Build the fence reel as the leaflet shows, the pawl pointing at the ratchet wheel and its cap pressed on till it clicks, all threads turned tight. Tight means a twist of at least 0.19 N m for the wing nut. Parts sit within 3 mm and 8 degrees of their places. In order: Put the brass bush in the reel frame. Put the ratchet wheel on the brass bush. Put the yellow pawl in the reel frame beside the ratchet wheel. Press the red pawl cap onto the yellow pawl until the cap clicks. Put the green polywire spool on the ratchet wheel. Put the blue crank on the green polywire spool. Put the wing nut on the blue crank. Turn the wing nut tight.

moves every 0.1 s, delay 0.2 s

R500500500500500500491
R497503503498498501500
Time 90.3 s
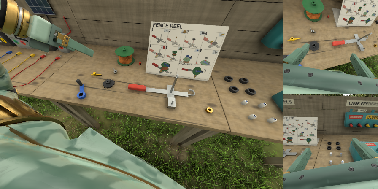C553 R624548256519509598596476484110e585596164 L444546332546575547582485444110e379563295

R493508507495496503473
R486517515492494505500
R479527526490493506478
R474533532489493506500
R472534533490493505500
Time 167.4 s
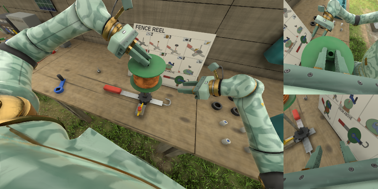C553 R546593331437558552563500577048e595589236 L505553324578556473467500405022e395544319

L499503500
L499504499500500500500
L499504499
L500504499
L500504499
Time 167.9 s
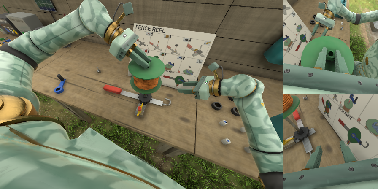C553 R546593331437558552563500577048e595589236 L505556325578556472467499406022e395545319

L499504499
L499504500
L500504499
L500504499
L500504499
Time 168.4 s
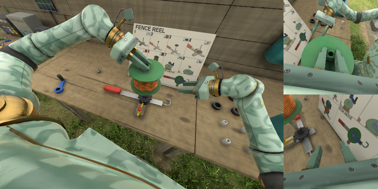C553 R546593331437558552563500577048e595589236 L505559325578556472467499406022e395546319

L499504500
L499504500
L500503499
L500503499
hold
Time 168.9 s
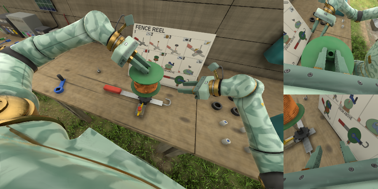C553 R546593331437558552563500577048e595589236 L505562325578556472467499406022e394547318

L499500500
hold
L500499500
L500500500
L500510500
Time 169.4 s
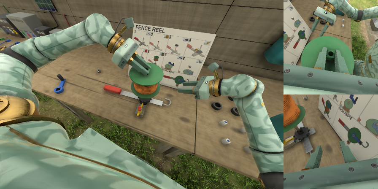C553 R546593331437558552563500577048e595589236 L505563325578556472467499406022e394547318

L500522500
L500528501
L500529501
L500526500
L500521500
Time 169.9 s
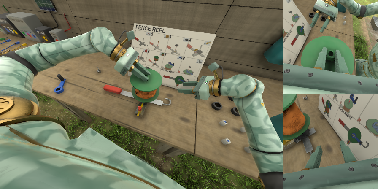C553 R546593331437558552563500577048e595589236 L505573325578556472467499406022e394550317

L499516500
L499511500
L500505500
L500501500
hold
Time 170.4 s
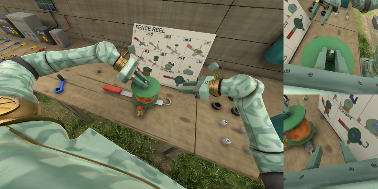C553 R546593331437558552563500577048e595589236 L505584324578556472466499406022e393553316

hold
L500500500500500500518
hold
hold
hold
hold
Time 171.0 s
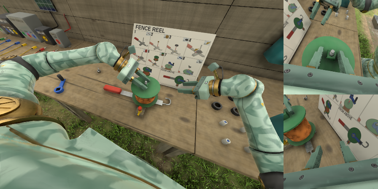C553 R546593331437558552563500577048e595589236 L505584325578556472466500406040e393553316

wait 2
L496490500
L493482502500499500500
L492484503500496500500
L491491504500493500500
L479495510500490499500
L465497517500487499503
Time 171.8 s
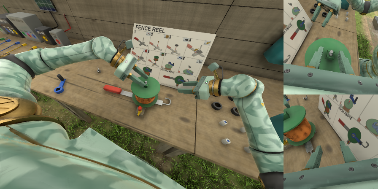C553 R546593331437558552563500577048e595589236 L503579326578556473468499405040e391551315

L455499520500486499500
L452500521500486499500
L452502521500487499500
L451504521500487499500
L450504521500486500500
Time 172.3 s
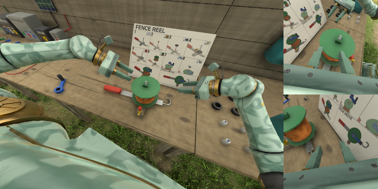C553 R546593331437558552563500577048e595590236 L483578335583555493492500400043e377537300

L450504520500486500500e489481470
L450505518500486500500e491488472
L449505517500485500500
L449506516500484500500
L448506516500484500500
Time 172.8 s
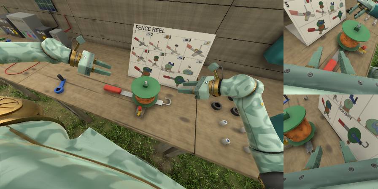C553 R546594331437558552563500577048e595590236 L456580346582555515518500402043e370524283

L447506514500484501500
L447507512499483501500
L447508510499483501500
L446507509500483501500
L446507507500483501500
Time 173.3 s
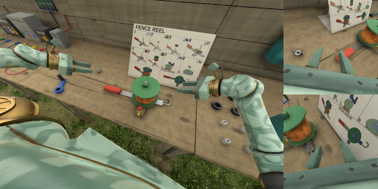C553 R546594331437558552563500577048e595590236 L427584354573555539547500412043e367521270

L446509505499482500500
L446509504499482500500
L445509503500482501500
L446511500500482501500
L447513499499482500500
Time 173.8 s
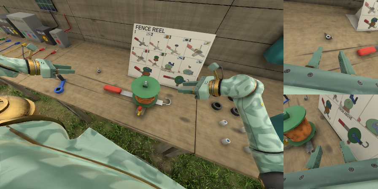C553 R546594331437558552563500577048e595590236 L397588358556556560573500432043e366522261

L453514499499482500500
L462515501500483500500
L477512502500487501500
L490509502500491501500
L497505501
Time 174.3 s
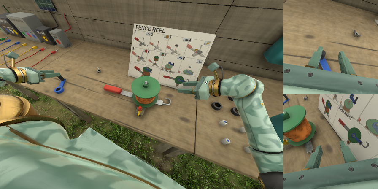C553 R546594331437558552563500577048e595590236 L370595359533557575591500460043e365527256

hold
hold
L501506505
L502512509500499500500
L502515510
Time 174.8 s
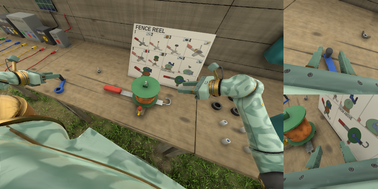C553 R546594331437558552563500577048e595590236 L367598359527557578594500467043e365528256

L502515508
L502513505
L501510503
L501506502
hold
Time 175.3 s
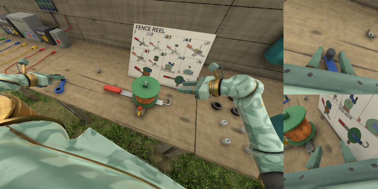C553 R546594331437558552563500577048e595590236 L368605364526557578595500468043e365534261

hold
L500499499499500500460
L500499499500500499460
L500499500500500500460
L499500500500500500500
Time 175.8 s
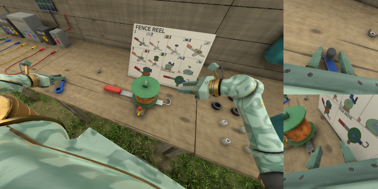C553 R546594331437558552563500577048e595590236 L369607365526558577595500468041e365535262

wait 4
L500500499
L500501499
hold
hold
L500489499
L500478499500501500500
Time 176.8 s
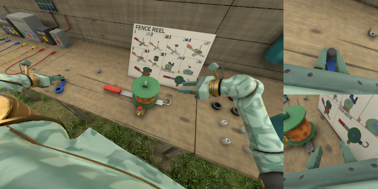C553 R546594331437558552563500577048e595590236 L368607365527557578595500468020e365536262

L504476499500505500500
L510480499500510500500
L522481499501514500500
L536480498501517500500
L547480496500519500500
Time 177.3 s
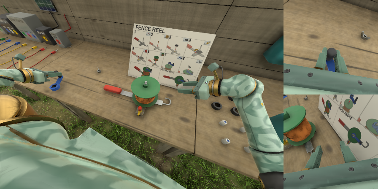C553 R546594331437558552563500577048e595590236 L370599364532558575592500461020e365529262

L553481495500519500500
L555482494500518500500
L555482493500518499500
L556483491500518499500
L556483490500518500500
